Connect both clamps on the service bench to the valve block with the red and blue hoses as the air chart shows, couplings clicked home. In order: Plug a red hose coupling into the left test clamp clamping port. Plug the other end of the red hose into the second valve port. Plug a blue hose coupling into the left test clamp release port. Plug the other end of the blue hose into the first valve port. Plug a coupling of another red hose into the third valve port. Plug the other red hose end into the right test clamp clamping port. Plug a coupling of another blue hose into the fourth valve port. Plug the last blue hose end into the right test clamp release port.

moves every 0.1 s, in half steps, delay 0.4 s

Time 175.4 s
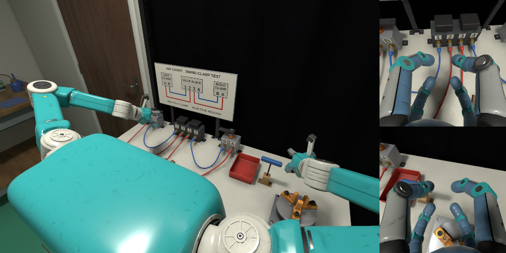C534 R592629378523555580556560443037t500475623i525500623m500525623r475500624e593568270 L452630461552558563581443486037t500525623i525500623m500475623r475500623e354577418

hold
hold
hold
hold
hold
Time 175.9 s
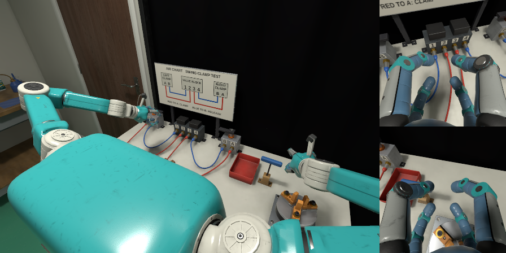C534 R592629378523555580556559443037t500475623i525500623m500525623r475500624e593568270 L451629463560555558577441475037t500525623i525500623m500475623r475500623e351577416

hold
hold
hold
hold
hold
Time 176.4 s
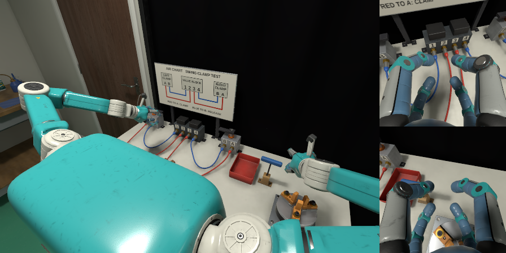C534 R592629378523555580556559443037t500475623i525500623m500525623r475500624e593568270 L451629463560555558577441475037t500525623i525500623m500475623r475500623e351577416

hold
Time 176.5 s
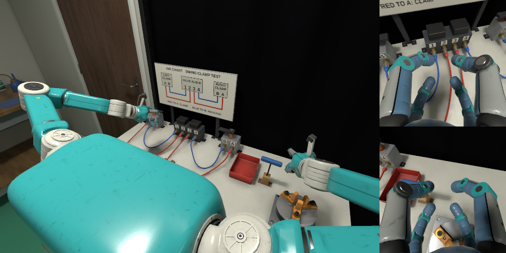C534 R592629378523555580556559443037t500475623i525500623m500525623r475500624e593568270 L451629463560555558577441475037t500525623i525500623m500475623r475500623e351577416

hold
hold
hold
L498498501
done
